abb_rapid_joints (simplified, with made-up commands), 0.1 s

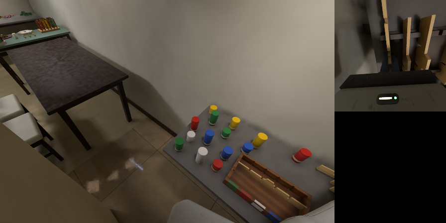R joints 46 80 29 0 71 60, 591 -548 29, 0 0 -100, -96 27 0, 5. Torso joints 539. Base. Camera -2 184 773, 64 30 -71, 42 -91 0
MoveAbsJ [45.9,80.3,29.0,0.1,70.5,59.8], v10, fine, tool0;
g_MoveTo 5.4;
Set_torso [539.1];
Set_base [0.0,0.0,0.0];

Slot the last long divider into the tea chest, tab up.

MoveAbsJ [45.9,77.9,30.4,0.1,71.6,59.7], v150, fine, tool0;
g_MoveTo 0.4;
